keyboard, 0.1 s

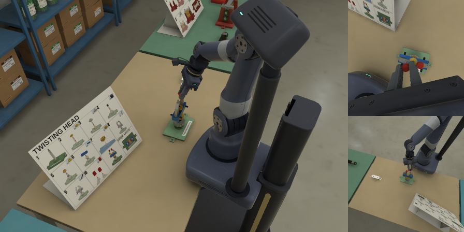R 36 921 996, -37 93 -7, -16 1 99, 17. Base. Camera 1152, 0 73 69, 100 0 0

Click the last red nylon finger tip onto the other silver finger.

> a3 x17
